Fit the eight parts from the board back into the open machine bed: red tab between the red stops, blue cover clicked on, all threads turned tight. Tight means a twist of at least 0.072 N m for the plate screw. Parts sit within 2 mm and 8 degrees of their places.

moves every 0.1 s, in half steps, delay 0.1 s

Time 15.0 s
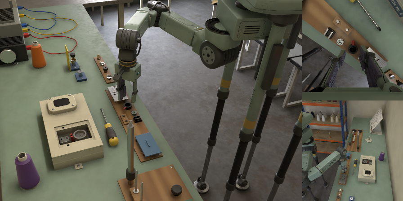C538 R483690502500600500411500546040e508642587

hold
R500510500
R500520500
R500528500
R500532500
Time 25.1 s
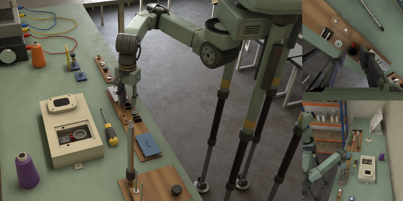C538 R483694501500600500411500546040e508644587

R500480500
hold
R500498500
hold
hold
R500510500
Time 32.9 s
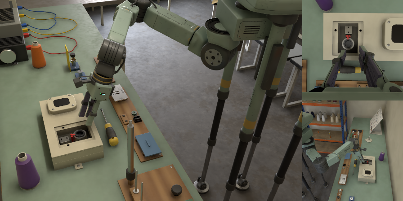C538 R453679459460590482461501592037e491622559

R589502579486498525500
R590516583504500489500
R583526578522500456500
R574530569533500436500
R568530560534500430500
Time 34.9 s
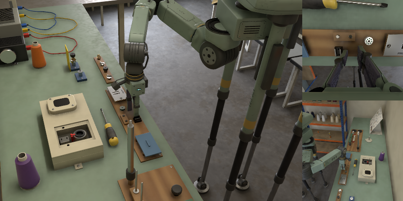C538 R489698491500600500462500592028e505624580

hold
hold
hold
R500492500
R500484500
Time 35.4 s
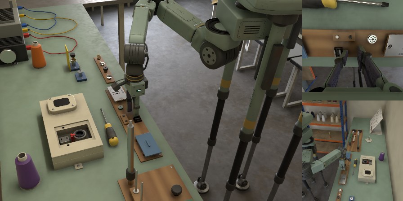C538 R489699492500600500462500592028e505624580

R500474500e504492499
R500468500e504492499
R500472500e504492499
R500480500
hold
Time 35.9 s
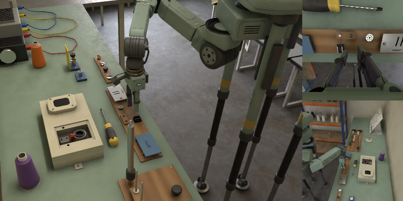C538 R490692491500600500462500592028e506622580

hold
hold
hold
R492500503
R483500509
R470502517
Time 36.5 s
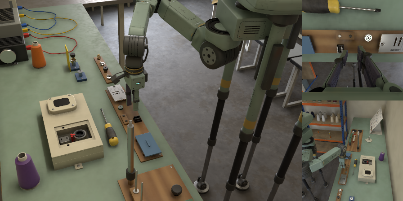C538 R488691492500600500462500592028e506622580

R459502525
R450502528
R451500526
R465500520
R479500511
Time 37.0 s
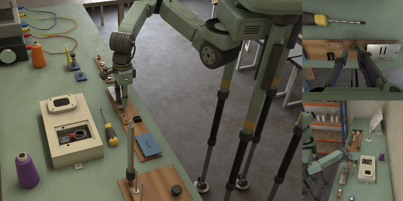C538 R477692498500600499462501592028e508624583

R491500505
hold
hold
hold
R500510498
R500520498
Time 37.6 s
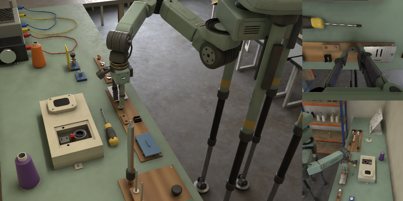C538 R475692499500600500462500592028e509624584

R500526500
R500530500
R502524500
R500514500
R500506502
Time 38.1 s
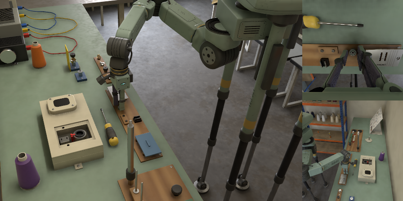C538 R475698499500600500462500592028e507627583

R500502500
hold
hold
R500500500502500500487
hold
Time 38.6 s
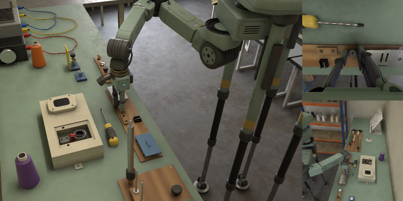C538 R475699499500600500462500592028e507627583

R500500500500500500500
hold
hold
R500500500500500500494
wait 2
R500492500
R500482500
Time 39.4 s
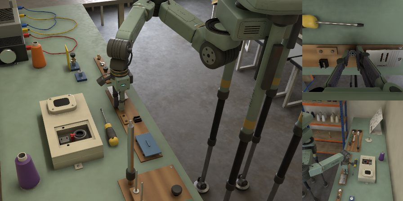C538 R475699499500600500462500592019e507627583

R500464498
R495450495
R484434476
R473428454
R456446424
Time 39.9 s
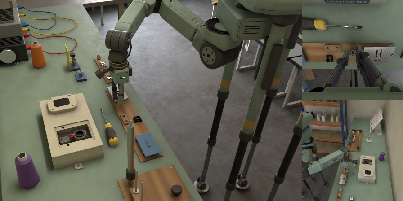C538 R474688497500600500462500592019e507622581

R440472400
R434492389
R432500389
R434504391
R437508394
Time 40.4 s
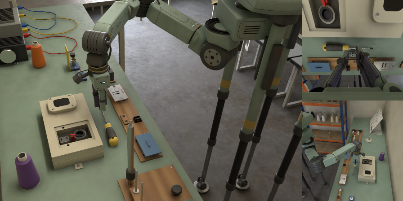C538 R459680473501600501462500592019e491618557

R446514411
R457516430
R471512454
R482508473
R490506487
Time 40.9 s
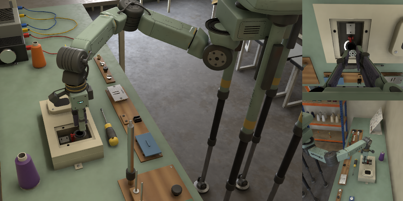C538 R446683451501600500462500592019e482622534

hold
hold
hold
hold
R500508500
R500516500
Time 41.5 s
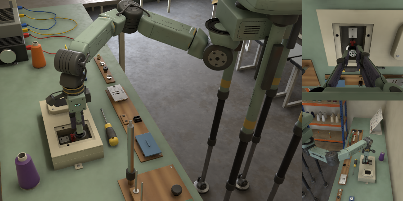C538 R445684450500600500462500592019e481622532

R500520500
R500518500
R500514500
R500508500
hold
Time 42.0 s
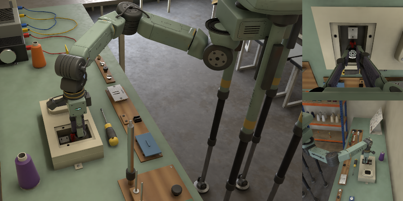C538 R445687450500600500462500592019e481624533

hold
R500502500
R500498500
hold
R500502500
hold
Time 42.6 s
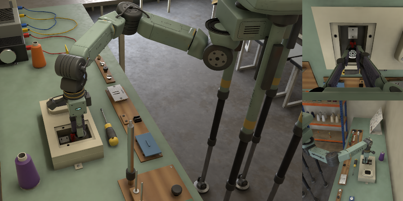C538 R445687450500600500462500592019e481624533

R498502500
hold
R500502500
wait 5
R500502502
R500502500
hold
R500504500
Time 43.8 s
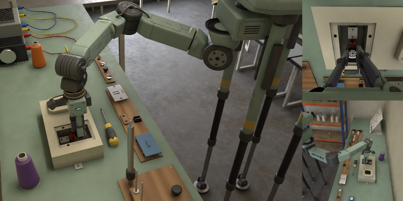C538 R445687450500600500462500592019e481624533

R500506500
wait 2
R500502500
R500498500
hold
R500502498
hold
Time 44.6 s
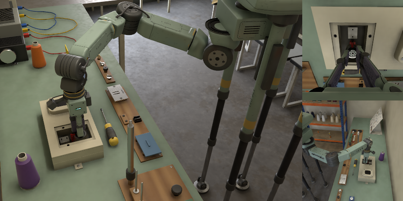C538 R445687450500600500462500592019e481624533

hold
hold
hold
R502502500
R500502502
hold
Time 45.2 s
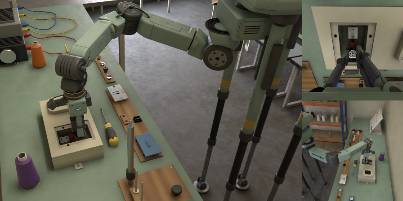C538 R445687450500600500462500592019e481624533

R498502502
R498502500
hold
R498502498
R500502498
R500504498
R502506500
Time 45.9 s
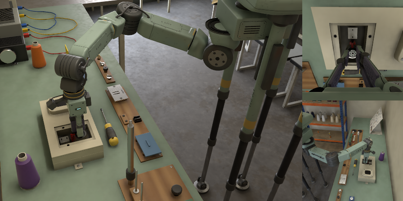C538 R445687450500600500462500592019e481624533

hold
hold
R500502500
R500498500
hold
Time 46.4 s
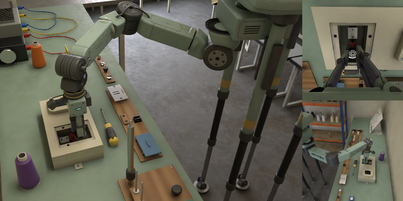C538 R445687450500600500462500592019e481624533

R500500500
R502502500
R502504498
R502502500
R500502502500502500500
R500502502500500500500
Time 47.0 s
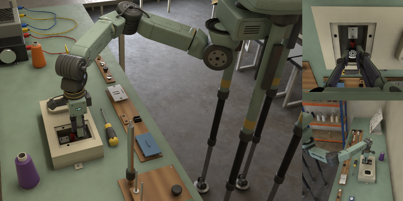C538 R445687450500600500462500592019e481624533

R498502502
R498502500
R496502499500502500500
R497502496500500500500
R499502496500498500500
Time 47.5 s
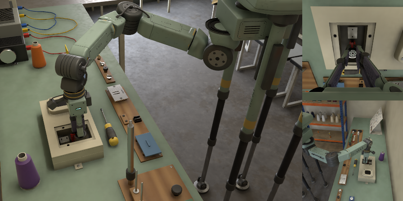C538 R445687450500600500462500593019e481624533

R502502498500500500500
R504502499e498508502
R502504502
R500506502
hold
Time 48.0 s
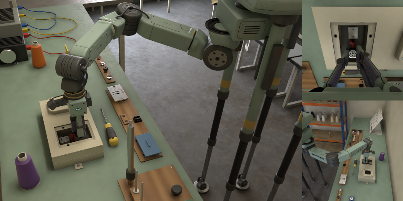C538 R445687450500600500462500593019e481625533

hold
R498502502
R498498500
R500500500
hold
R502502502500498500500
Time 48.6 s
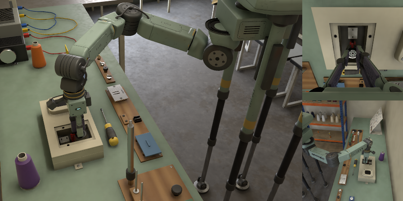C538 R445687450500600500462500593019e481625533

hold
R500502502
R498502502500504500500
R496502501500502500500
R496502499500498500500
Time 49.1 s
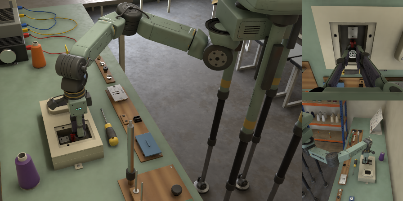C538 R445687450500600500462500593019e481625533

R499502496
R501502496500502500500
hold
R504502499500498500500
R504502501500498500500
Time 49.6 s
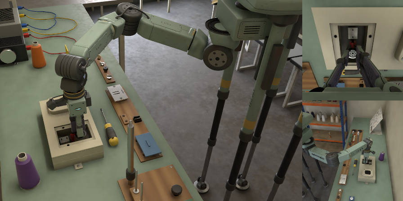C538 R445687450500600500462500593019e481625533

R503502504500502500500
R498504502
R496506501
R498506498502498498500
hold
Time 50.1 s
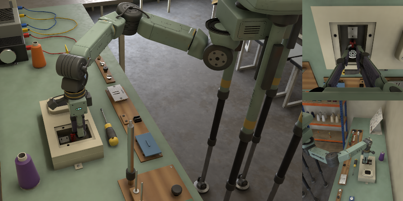C538 R445687450500600500463500593019e481625533

hold
R498502500
R498498500
hold
R500502500
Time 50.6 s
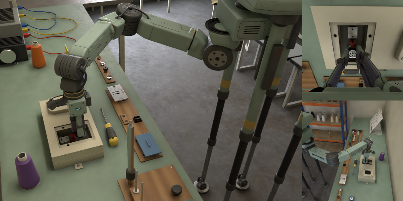C538 R445687450501600500462500592019e481625533

R500502500498498502500
R498502502
R498500500500502500500
R498500498500504500500
R499500496500500500500
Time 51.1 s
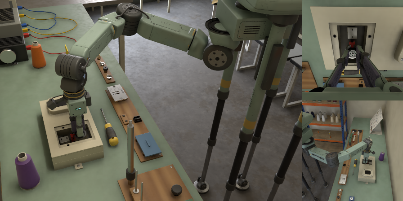C538 R445688450500600500462500592019e481625533

R501500496500496500500
R504500497500500500500
R504500499500504500500
R503500504500500500500
R503500504500496500500
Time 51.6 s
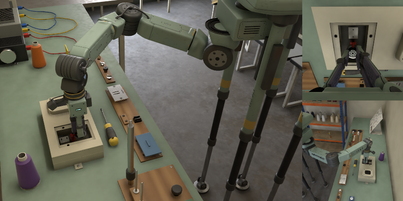C538 R445688449500600500463500593019e481625533

R499500504500500500500
R496500503500504500500
R496502501
R500504498500498500500
hold
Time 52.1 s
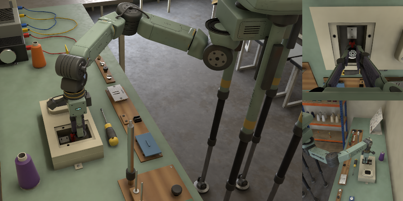C538 R445688450500600500463500593019e481625533

hold
hold
R500502498500500500510
R500502498500500500506
hold
hold
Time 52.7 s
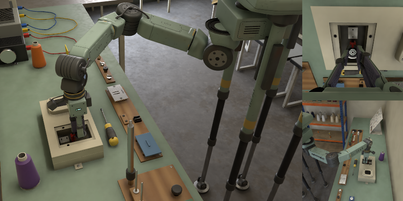C538 R445688450500600500462500592025e481625533

hold
hold
R500494500500500500503
R502484502
R509468507493500509500
R518458513487500522500
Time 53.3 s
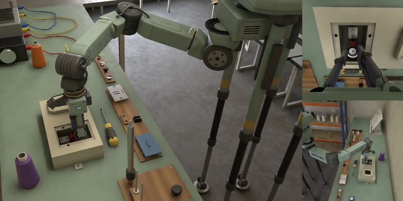C538 R446686450499600500462500592028e481625533

R532464525480502540500
R546478533472500553500e549472620
R557486542467500562500e551512634
R566488546465500562500e556528627
R585492554471498549500
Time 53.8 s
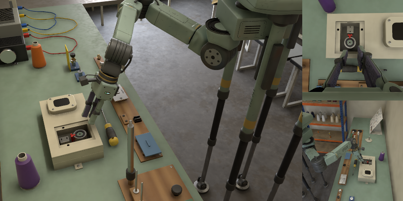C538 R456678458456587478461504592028e491619558

R599500562484498527500
R599514564504500489500
R591524563523500456500
R582526556535500438500
R572526547538500433500
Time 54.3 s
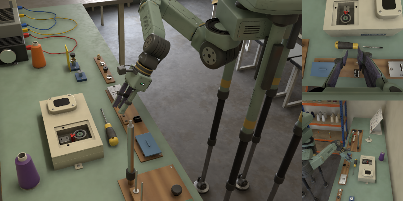C538 R481681474457587477461505592028e505620578

R563526539535498436500
R551530530527498449500
R534532521519498467500
R516528510509500482500
R504518501
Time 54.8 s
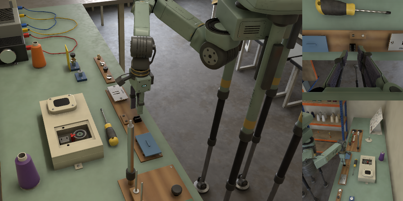C538 R494688483498600499462500592028e501619573

R502506500502500498500
R500500500
hold
R500502500
R500510500
R500518500
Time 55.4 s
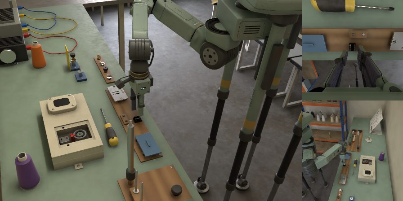C538 R494690483500600500462500593028e500620572

R500528500
R502530500
R502526500
R500516500
R500508500
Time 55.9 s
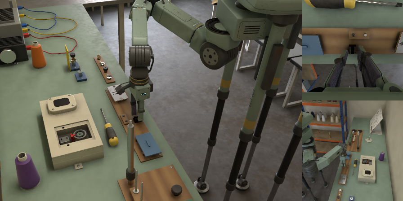C538 R494696483500600500462500593028e499622572

hold
hold
R500500500500498500483
hold
R500500500500500500500
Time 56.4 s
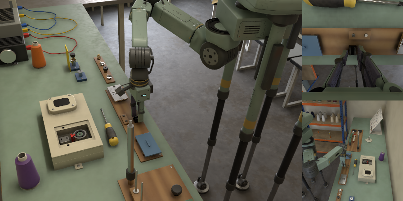C538 R494697483500600500462500592025e498623572

hold
hold
hold
R500498500500500500493
R500498500500500500504
R500500500
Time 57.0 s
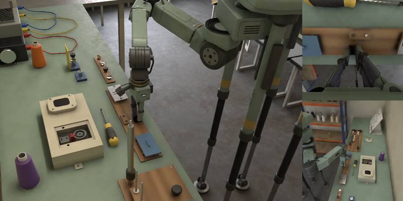C538 R494697483500600500462500592017e498623572

hold
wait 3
R500492500
R500482500
R498466500
R493450497
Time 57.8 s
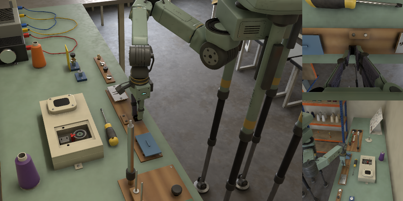C538 R494695483500600500462500592017e499622572

R477434485
R455426471
R428446453
R406472440e457500434
R394492433e452512426
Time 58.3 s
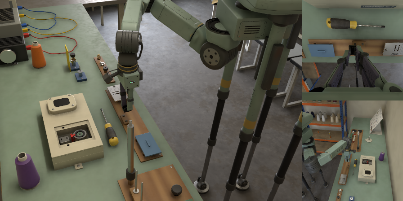C538 R482679475501600500462500592017e497616566

R390498430e453514420
R392502432e459514419
R390502430e462518413
R392508432
R399510437
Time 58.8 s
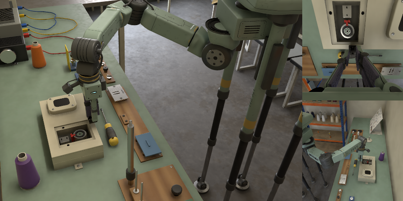C538 R454679457502600500462500592017e485620544

R412512445
R430514456
R453514471
R471510484
R485506492
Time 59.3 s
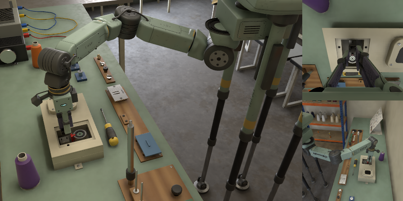C538 R435681446501600500462500592017e480625525

hold
hold
hold
R505504503
R509510505
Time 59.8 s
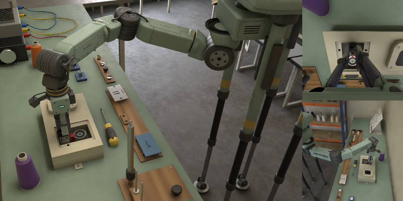C538 R434682445500600500462500592017e480625523

R507518503
R502522500
R500520500
R500516500
R500510500
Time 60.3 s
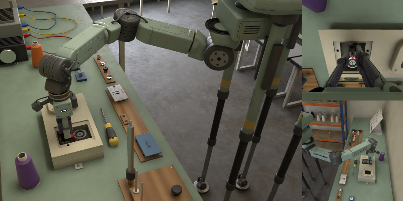C538 R435686446500600500462500592017e479627524

R500512500
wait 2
R498504500
R498498500
hold
R500500500
R500502500
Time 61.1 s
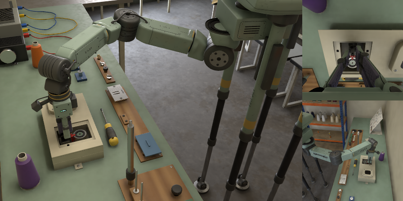C538 R435686446500600500462500592017e479627524

hold
hold
R500502498
hold
R502502500
hold
R500502502
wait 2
R498502500
hold
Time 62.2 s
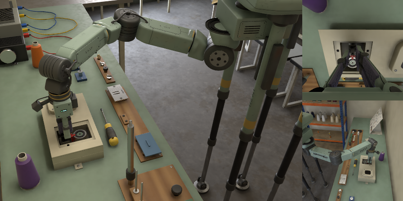C538 R435686446500600500462500592017e479627525

R500506500
R500508500
R500510500
R500512500
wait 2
R500504500
R500498500
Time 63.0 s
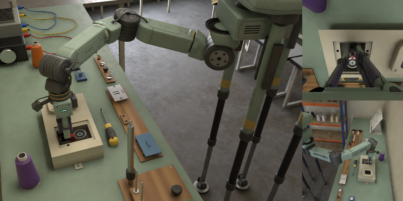C538 R435686446500600500462500592017e479627525

hold
R500500500
R500502498
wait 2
R502502500500502500500
hold
